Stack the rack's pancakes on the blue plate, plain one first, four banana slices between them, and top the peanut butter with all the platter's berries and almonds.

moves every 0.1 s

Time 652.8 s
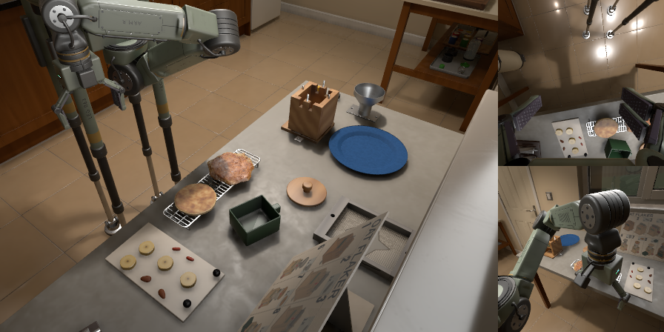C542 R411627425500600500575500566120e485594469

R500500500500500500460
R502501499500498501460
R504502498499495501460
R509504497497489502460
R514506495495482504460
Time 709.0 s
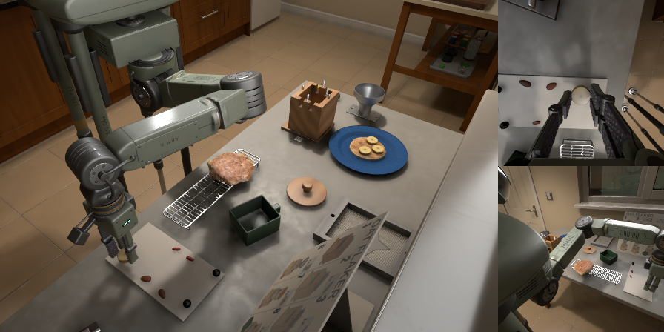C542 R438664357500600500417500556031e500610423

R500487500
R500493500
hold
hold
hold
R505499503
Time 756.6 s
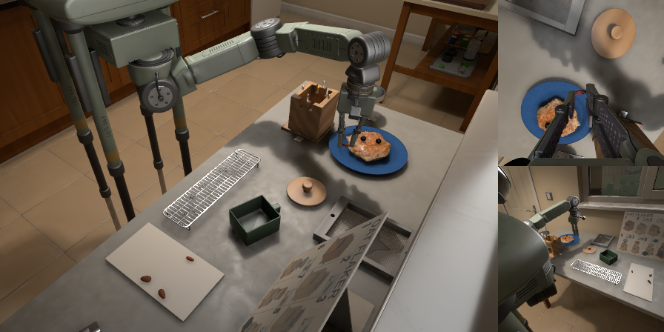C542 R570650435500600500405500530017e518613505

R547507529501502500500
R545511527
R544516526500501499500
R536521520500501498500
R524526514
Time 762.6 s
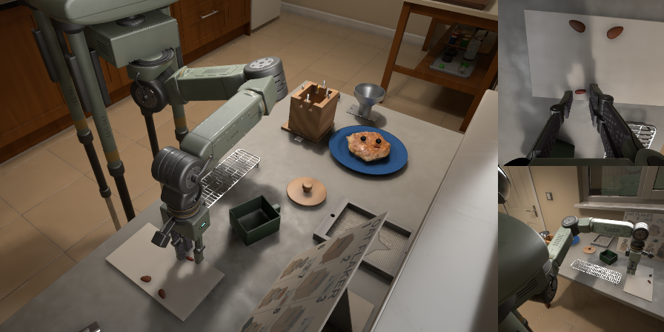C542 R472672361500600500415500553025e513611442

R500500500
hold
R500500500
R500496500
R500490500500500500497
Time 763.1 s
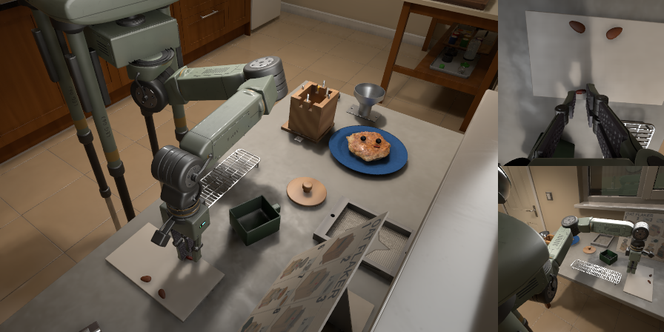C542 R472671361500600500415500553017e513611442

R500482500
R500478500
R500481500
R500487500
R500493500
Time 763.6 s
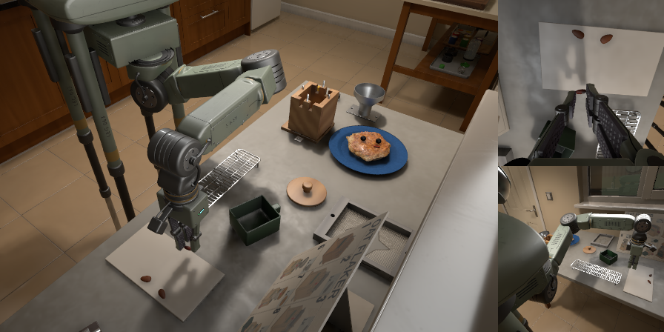C542 R472662361500600500415500553017e512607442

hold
hold
hold
R504498503
R510494508500499500500
R520489515
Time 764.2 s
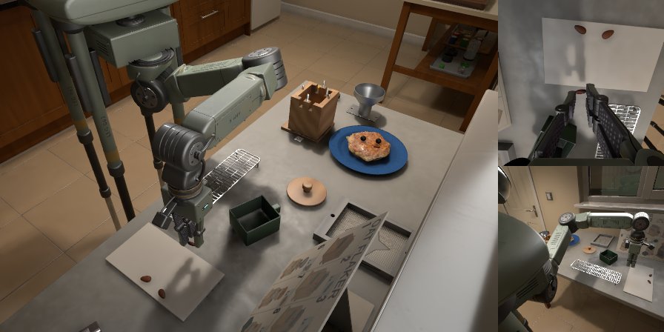C542 R475660364500600500415500553017e512606444

R528485522500498500500
R535484527
R539485530501498500500
R540487531501498500500
R541489532500498500500
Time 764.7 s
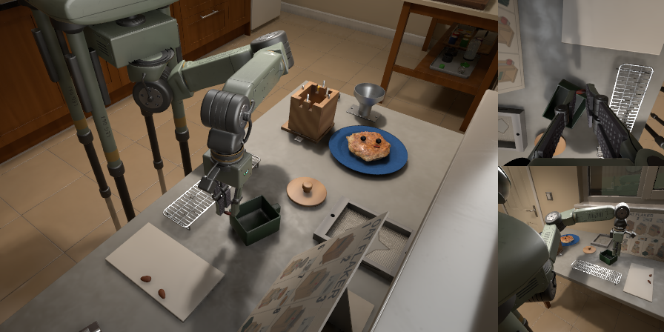C542 R492652378500600500413500550017e518604464

R541491532500498500500
R541493531501498500500
R542496531501498499500
R541497532500498499500
R541498532500498500500
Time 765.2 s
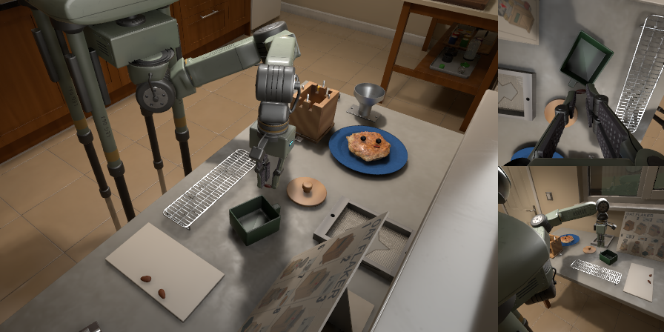C542 R517649397500600499411500546017e520606484

R542500532501497500500
R542500532
R542500532501498499500
R542500533500498500500
R542500533500498500500
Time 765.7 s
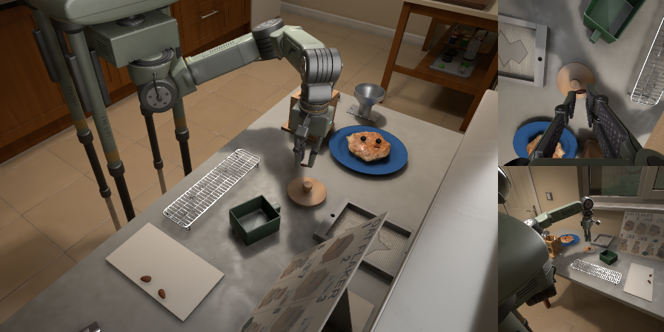C542 R538649413499600500410500543017e519610499

R542500532500498499500
R542500532500498499500
R542501533501498500500e496499512
R542501533501497500500e494493510
R542501532e496495507
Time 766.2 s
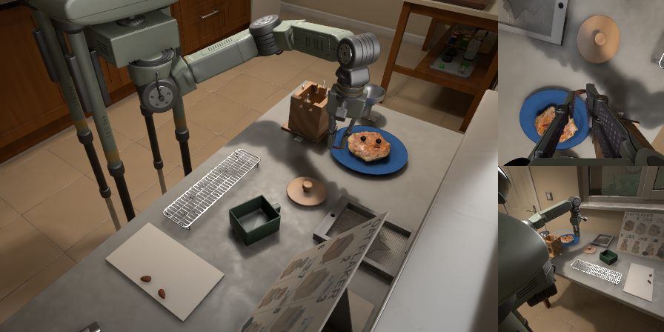C542 R563649433499600500408499538017e517611507

R542501532500498499500
R542503532500498499500
R542504531500498499500
R542507531500498499500
R542509531500498499500
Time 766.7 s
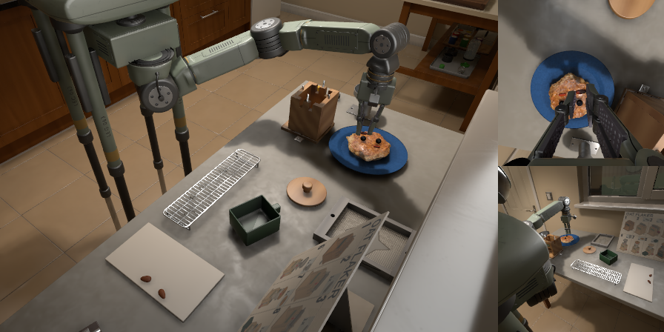C542 R584651449499600499407499536017e518613506

R540514530501498499500
R537520528501498499500
R526524519
R516525511500499499500
R507520504
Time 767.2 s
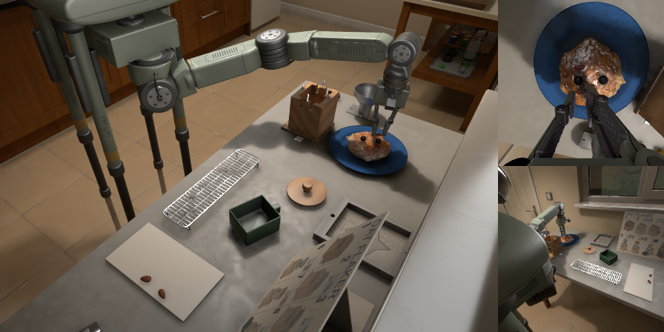C542 R600662462499600500406499533017e521619501

R502514500500500499508
R500507499
hold
hold
hold
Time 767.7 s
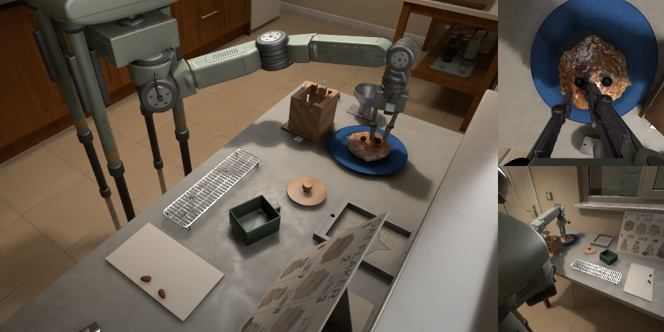C542 R601665462500600500406500533025e521620502

hold
hold
R500494500
R499487499500500500509
R492478493
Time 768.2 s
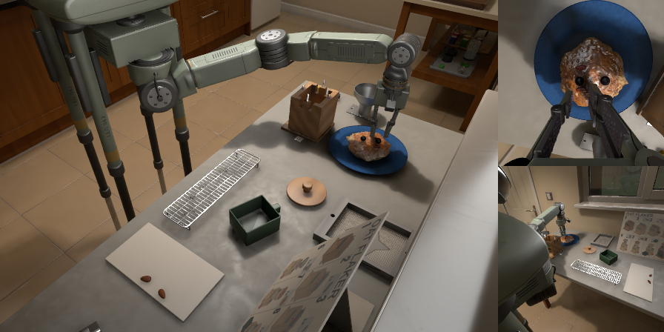C542 R600661462500600500406500533029e521619502

R482474487
R470481478500499500500
R461492471500498500500
R458499469500497501500
R457500468500497501500
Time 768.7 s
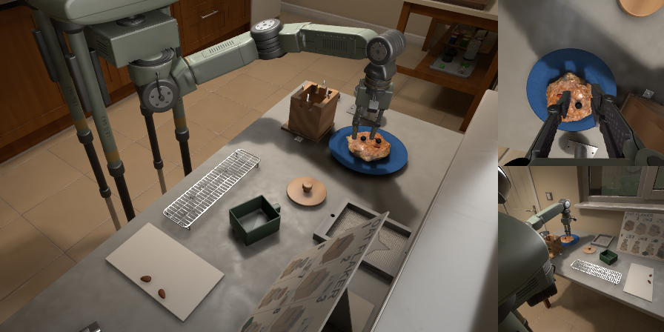C542 R584655449501600500405501530034e518614508

R457500467500498501500
R456501467500498501500
R457501467499497501500
R457500467
R456500467500498501500
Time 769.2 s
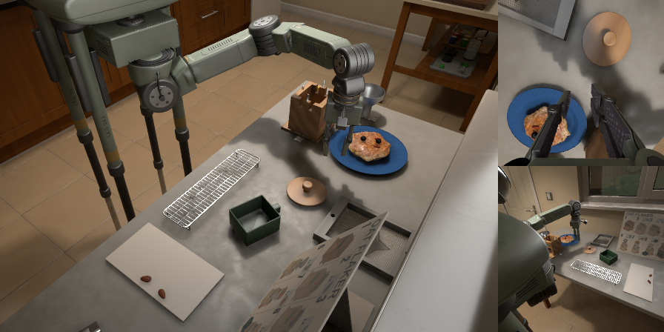C542 R558655430501600500403501526034e517612509

R456501466500497501500
R457501467
R457500467499498501500
R457500468500498501500
R457500468500498501500
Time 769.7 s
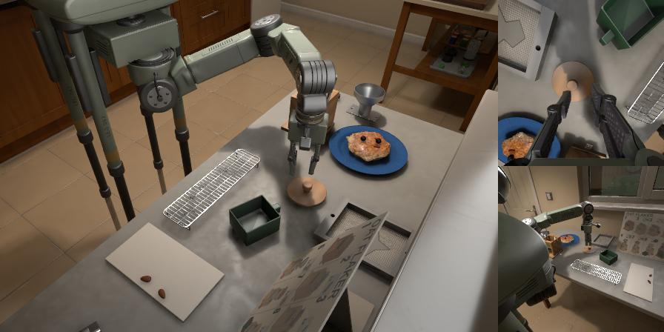C542 R537655414500600500402500522034e518608501

R457500467499497500500
R456500467
R457501468500498501500
R457501468500498501500
R457500467500498501500e502500464
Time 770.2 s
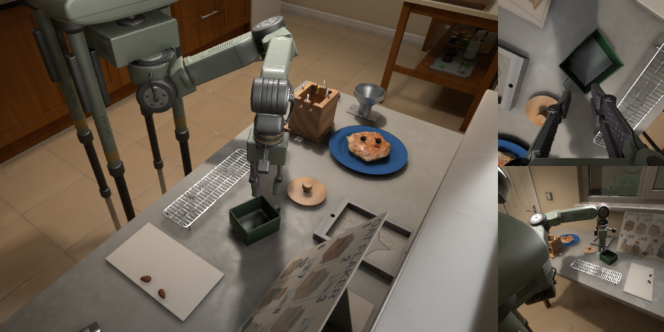C542 R511655394500600501401500517034e519604485

R457500468499498500500e504509461
R458500468499497500500e500505461
R457500467
R457500468500498501500
R457500468500498501500
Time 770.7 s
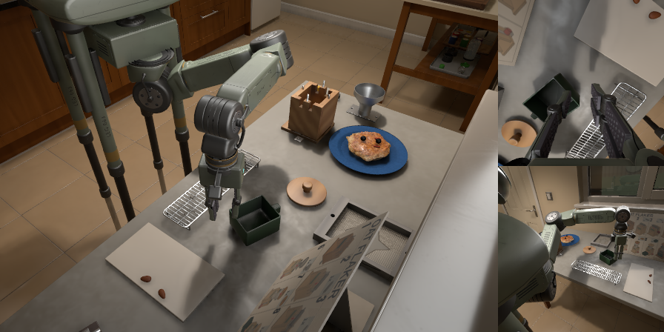C542 R490655378500600500401500513034e518604463

R457500468499498500500e491508455
R457500468499497500500e489511454
R457501467e484504456
R458500468500498500500
R457500468500498500500
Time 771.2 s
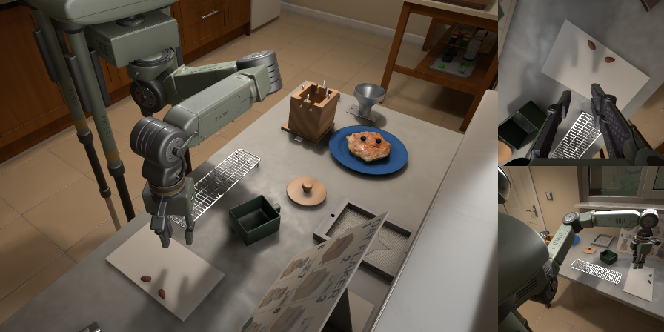C542 R464655358500600501400500508034e509605439

R458501469499498500500
R465506474499498500500
R475510481
R485512488
R493512494
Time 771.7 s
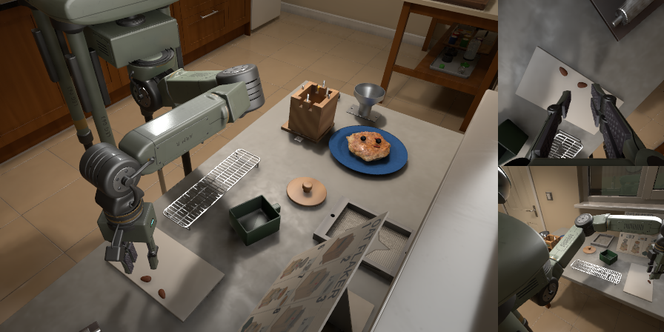C542 R450660347501600500400501506034e498606423

R499507499
R500502500
R500500500
hold
R500501500
R500506500
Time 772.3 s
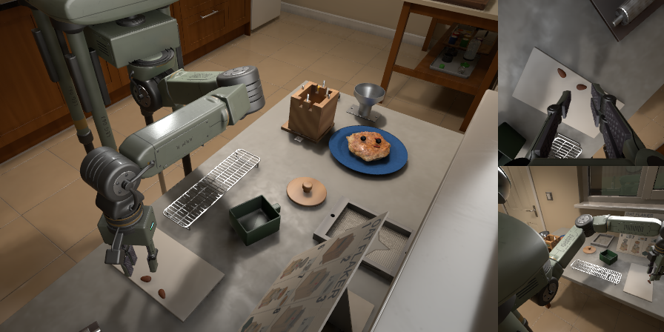C542 R449661347500600500400500506034e499607423

R500512500500501501500
R500518500
R500522501500501500500
R500520501
R500513500500501500500
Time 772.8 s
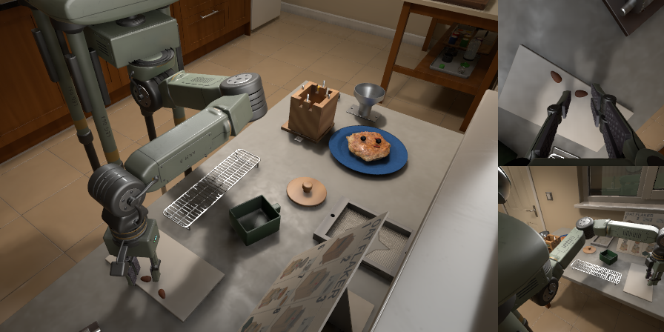C542 R449670347500600500400500508034e500611422

R500507500
hold
hold
R500500500500500500482
hold
hold
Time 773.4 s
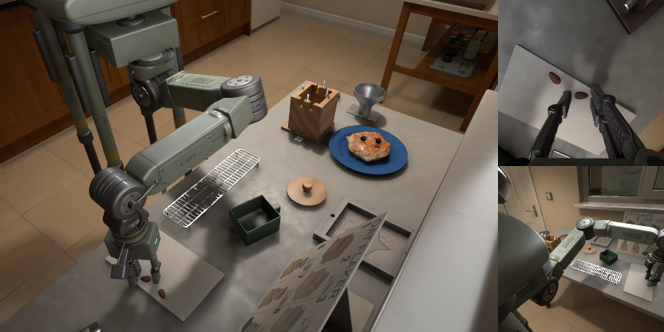C542 R449672347500600500400500509033e500612422

hold
hold
hold
R500499500
R500495500500500500497
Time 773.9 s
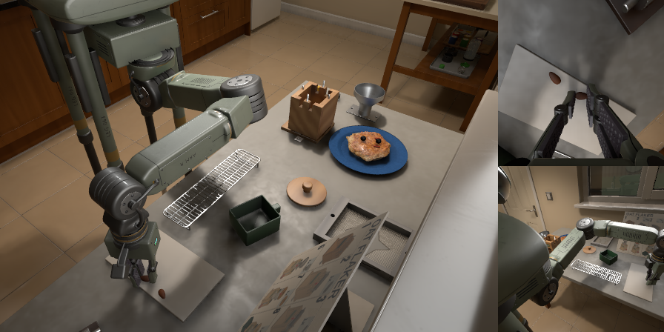C542 R449672347500600500400500509018e500612422

R500490500
R500483500
R500478500
R500480500
R500486500
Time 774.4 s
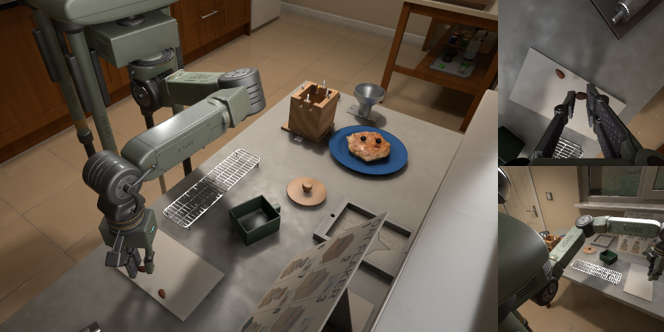C542 R449662347500600500400500509018e499608423

R500494500
hold
hold
R505497504
R511494509
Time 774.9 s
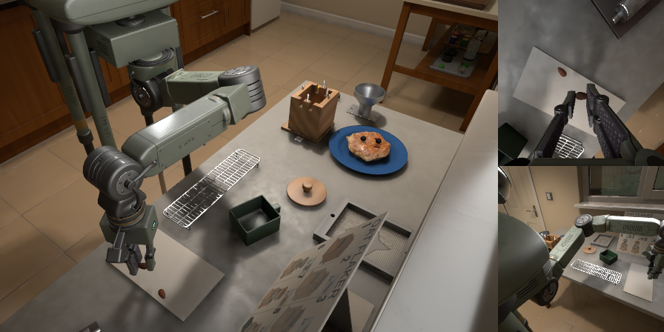C542 R451661348500600500400500509018e499607423

R521489517500501500500
R529486524500502500500
R536485529500502500500
R539485532500502500500
R540487533500502500500
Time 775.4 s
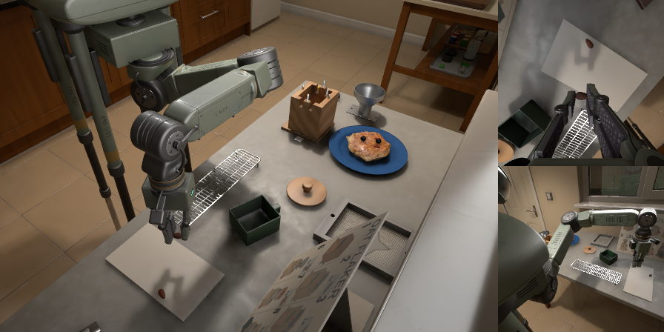C542 R468653363500600499401500512018e510604440

R541489534501502500500
R542491534501502500500
R542493534501502500500e516507542
R542495535501502500500
R543497535501502500500
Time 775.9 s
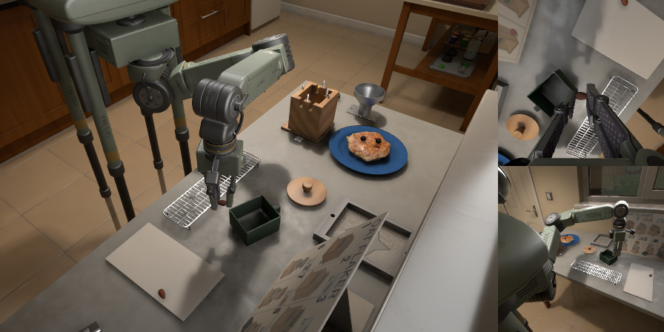C542 R489649380499600499401500515018e519606464

R543499535501502500500
R543500535500502499500
R542500535500503499500
R543500535
R543500535501502500500e497501537
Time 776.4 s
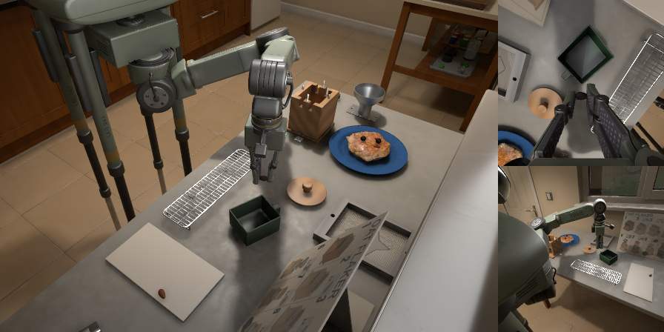C542 R514649402499600499402500520018e522611487

R542500535501502500500e493494536
R541500534501502499500e493498532
R542500534501502499500e495505528
R542500534500502500500e495505526
R543500535500502500500e490494526
